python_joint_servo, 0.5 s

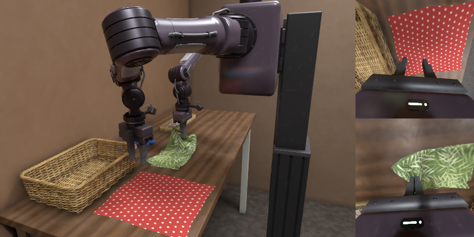R joints 89 33 -120 116 -63 -14 -8, 349 -119 69, 0 0 -100, 4 100 0, 2. L joints 94 70 -114 125 -72 -11 38, 346 279 126, 0 0 -100, -97 25 0, 41. Torso joints 779. Base. Camera -85 927 489, 39 -88 -29, -92 -39 -3
right.servo_j([1.545, 0.575, -2.088, 2.019, -1.093, -0.245, -0.136])
right.gripper.move(0.002)
left.servo_j([1.634, 1.230, -1.997, 2.181, -1.251, -0.188, 0.662])
left.gripper.move(0.041)
torso.move(0.779)
base.move(0.000, 0.000, 0.000)

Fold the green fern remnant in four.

right.servo_j([1.564, 0.415, -2.002, 1.980, -1.204, -0.174, 0.018])
right.gripper.move(0.004)
left.servo_j([1.637, 1.261, -1.996, 2.188, -1.259, -0.194, 0.279])
